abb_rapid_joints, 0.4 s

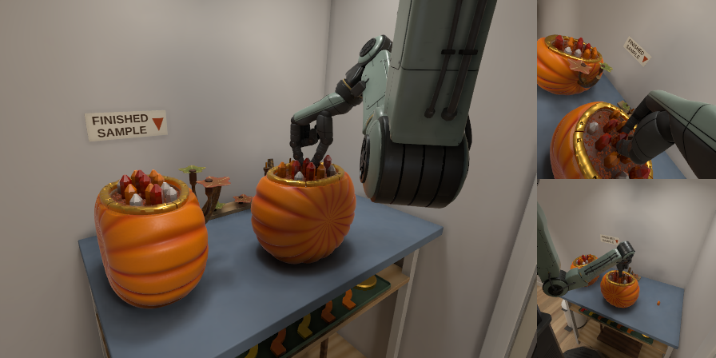R joints 58 -2 120 39 -102 -58, 385 -239 233, 4 2 -100, 97 24 5, 4, tips 20 40 148, 21 71 150, 8 54 75, -13 52 67. Torso joints 818. Base. Camera -13 336 414, 64 -70 -31, -74 -68 2
MoveAbsJ [58.3,-1.5,120.3,38.7,-101.9,-58.1], vmax, fine, tool0;
g_MoveTo 3.6;
Set_thumb [19.7,39.8,148.2];
Set_index [21.3,70.7,150.3];
Set_middle [8.4,54.2,75.5];
Set_ring [-13.3,52.0,66.9];
Set_torso [818.5];
Set_base [0.0,0.0,0.0];

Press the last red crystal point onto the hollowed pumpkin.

MoveAbsJ [58.2,-1.8,118.6,38.3,-100.4,-59.1], vmax, fine, tool0;
g_MoveTo 0.0;
Set_thumb [22.8,59.6,141.4];
Set_index [24.2,51.4,142.4];
Set_middle [8.4,53.5,76.2];
Set_ring [-13.3,52.1,66.9];
Set_base [-0.1,0.0,0.0];
